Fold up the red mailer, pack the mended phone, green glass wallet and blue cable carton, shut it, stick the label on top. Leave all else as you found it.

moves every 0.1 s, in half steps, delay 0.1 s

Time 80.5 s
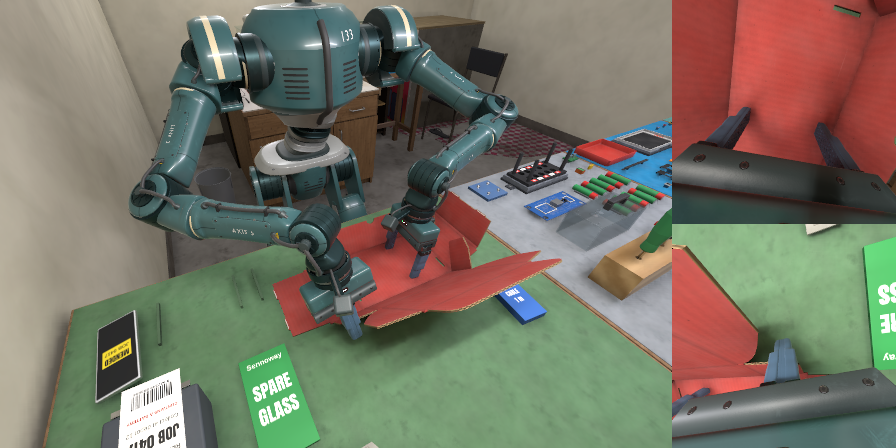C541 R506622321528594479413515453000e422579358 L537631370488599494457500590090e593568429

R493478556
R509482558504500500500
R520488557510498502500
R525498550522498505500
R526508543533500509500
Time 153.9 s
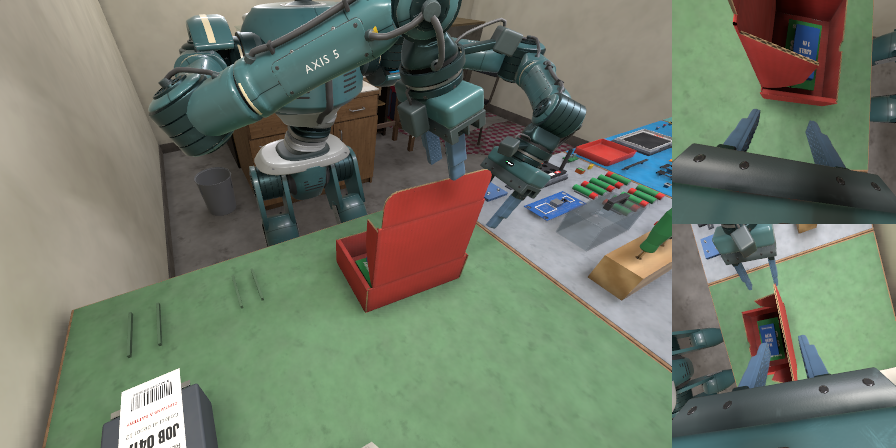C541 R539556348535593514539500408040e453536349 L574600371456589485470501595065e611544453

L492538425495508531500e465546428
L485542425493508532500e455550422
L484542426493508532500
L482540433493508528500
L481536445494508525500
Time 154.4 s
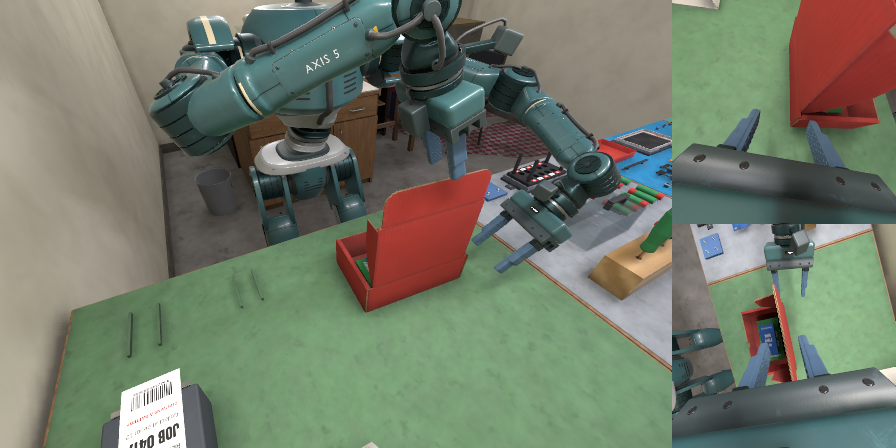C541 R539556348535593514539500408040e453536349 L573608353435574485477500597065e600556432

L477530464495504518500
L475526483498502510500
L477522497
L476518505
L483512506
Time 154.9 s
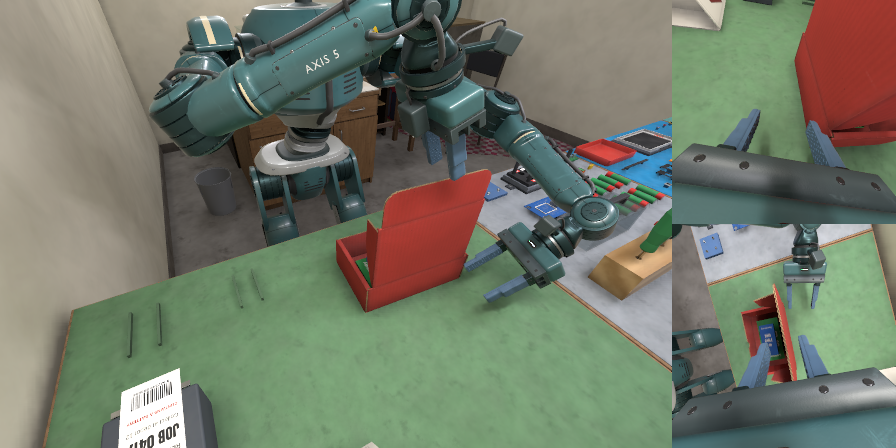C541 R539556348535593514539500408040e453536349 L566617343422561486482500598065e587563420

L492506502
L498502501
hold
hold
hold
